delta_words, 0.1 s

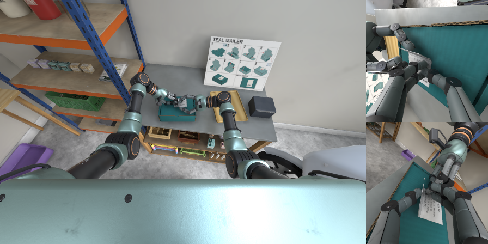R -9 584 451, -93 35 15, -12 -65 75, 18, tips 0 -19 146, 12 16 146, -12 16 146. L -52 608 480, 65 76 3, -76 65 -2, 0, tips 0 -3 142, 12 -8 147, -12 -7 148. Base. Head 0 60. Camera 688, 0 87 50, 100 0 0

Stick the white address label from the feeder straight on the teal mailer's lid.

R near 1 tipaway 0 close 2t500503499i500501500m500500500 L left 2 down 9 tipnear 1 tipleft 1t500502501i500506497m500509497 B500500500
